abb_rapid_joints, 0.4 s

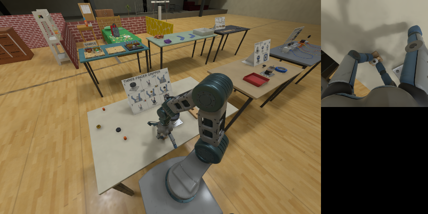R joints 72 -97 12 137 0 31 98, 352 -46 23, 0 0 -100, 28 -96 0, 18, tips 0 -18 157, 112 0 147, 0 18 157, -112 0 147. Torso joints 529. Base. Head -24 47. Camera 12 131 722, 63 -28 -73, -40 -92 0
MoveAbsJ [72.3,-97.2,11.6,137.2,0.0,31.3,98.3], vmax, fine, tool0;
g_MoveTo 17.6;
Set_thumb [0.0,-18.2,156.7];
Set_index [112.3,0.0,147.4];
Set_middle [0.0,18.4,156.6];
Set_ring [-112.3,0.0,147.4];
Set_torso [529.0];
Set_base [0.0,0.0,0.0];
Set_head [-23.6,46.5];

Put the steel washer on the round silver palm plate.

MoveAbsJ [72.7,-97.5,11.1,137.1,-0.1,31.9,98.1], vmax, fine, tool0;
g_MoveTo 2.0;
Set_thumb [0.0,-15.4,155.5];
Set_index [107.3,0.0,150.4];
Set_middle [0.0,13.9,154.2];
Set_ring [-107.3,0.0,150.4];
Set_base [0.1,0.0,0.0];
